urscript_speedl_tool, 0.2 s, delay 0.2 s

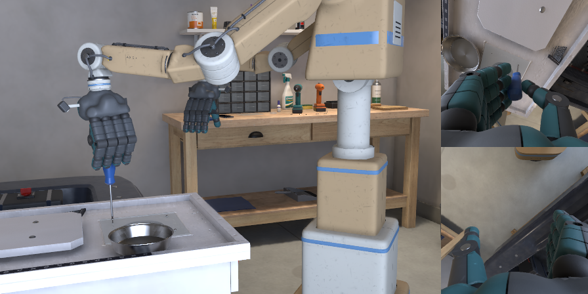R -62 228 2004, 0 100 0, -47 0 -89, 156, tips 0 -96 181, 43 93 184, 14 93 184, -14 93 184, -43 93 184. L -305 229 1276, 7 100 -5, -64 8 76, 19, tips 0 28 180, 43 -17 183, 14 -17 183, -14 -18 183, -43 -17 183. Camera 415, 0 16 99, 100 2 0

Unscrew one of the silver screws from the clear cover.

speedl(in_tool([0.000, 0.000, 0.000, 0.00, 0.00, 0.00]), a=5) # right
rq_move(0) # right
set_thumb([0.000, 0.000, 0.000]) # right
set_index([0.000, 0.000, 0.000]) # right
set_middle([0.000, 0.000, 0.000]) # right
set_ring([0.000, 0.000, 0.000]) # right
set_little([0.000, 0.000, 0.000]) # right
speedl(in_tool([0.001, -0.005, 0.001, 0.00, 0.00, -0.13]), a=5) # left
rq_move(248) # left
set_thumb([0.000, 0.000, 0.000]) # left
set_index([0.000, 0.000, 0.000]) # left
set_middle([0.000, 0.000, 0.000]) # left
set_ring([0.000, 0.000, 0.000]) # left
set_little([0.000, 0.000, 0.000]) # left
